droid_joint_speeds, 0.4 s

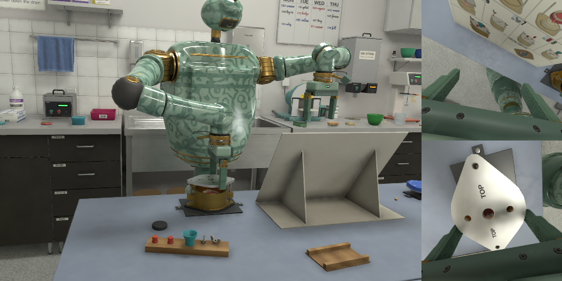R joints 77 39 -102 122 -141 94 -17, 335 -139 92, 0 0 -100, -96 26 0, 109. L joints 114 56 -103 121 136 -107 97, 384 240 296, 0 0 -100, 0 -100 0, 110. Torso joints 426. Base. Camera 1243 -685 443, -85 48 -20, 48 87 4

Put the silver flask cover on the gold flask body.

[-0.06, -0.02, -0.02, -0.06, -0.04, -0.05, 0.00, 0.17, 0.00, 0.00, 0.00, 0.00, 0.00, 0.00, 0.00, 0.00, 0.000, 0.000, 0.000, 0.000]
